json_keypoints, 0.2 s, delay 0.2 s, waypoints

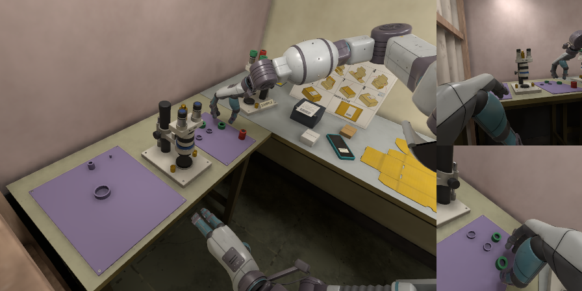R 652 -456 57, 0 -1 -100, 99 -17 0, 50, tips 21 23 153, 34 93 155, 9 93 154. L 458 18 31, 32 -60 -73, -89 9 -46, 119, tips 21 14 152, 30 -130 154, 6 -130 154. Base. Camera 402 366 636, 22 -72 -65, -91 -39 13
{"right": {"points": [652.7, -455.5, 177.0, 617.9, -450.6, 57.1, 686.5, -462.3, 56.9], "thumb": [21.1, 22.9, 152.9], "index": [34.1, 92.9, 154.8], "middle": [9.1, 93.0, 154.2]}, "left": {"points": [420.1, 89.8, 118.7, 396.8, 24.1, -1.1, 519.9, 11.8, 62.2], "thumb": [21.4, 13.5, 151.9], "index": [29.9, -129.7, 153.6], "middle": [5.8, -130.2, 154.5]}, "base": [0.0, 0.0, 0.000]}

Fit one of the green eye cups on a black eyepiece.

{"right": {"points": [651.7, -454.5, 154.7, 616.9, -449.7, 34.8, 685.8, -461.4, 34.6], "thumb": [21.2, 22.6, 152.9], "index": [34.1, 93.0, 154.7], "middle": [9.1, 93.1, 154.2]}, "left": {"points": [420.2, 90.3, 118.6, 396.9, 24.6, -1.2, 520.0, 12.3, 62.2], "thumb": [21.3, 13.5, 151.9], "index": [30.0, -129.6, 153.6], "middle": [5.8, -130.1, 154.5]}, "base": [-0.1, 0.7, 0.000]}
